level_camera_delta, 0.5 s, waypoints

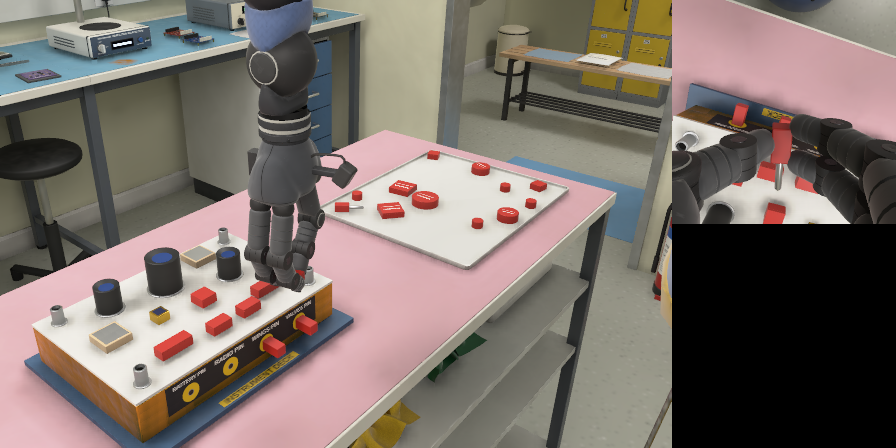R -56 440 723, 1 100 0, -45 1 -90, 10, tips 0 -19 176, 15 14 178, -15 14 177. Base. Camera 616, 0 46 89, 100 0 0

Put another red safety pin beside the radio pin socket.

R458595440500526501490t500523490i500483492m500484493 B500500500
